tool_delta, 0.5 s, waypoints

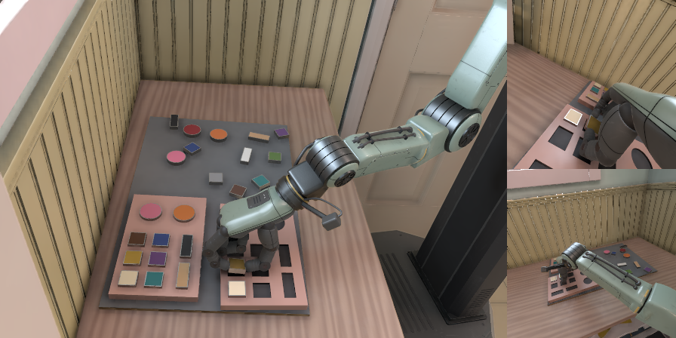R 28 680 504, -12 96 -24, -99 -14 -7, 13, tips 23 33 129, 24 78 131, 8 53 78, -14 50 69. Camera 706, 6 65 75, 100 -9 0

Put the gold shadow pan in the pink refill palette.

R497499500500500500502t500499500i500501500m500500501r500500501
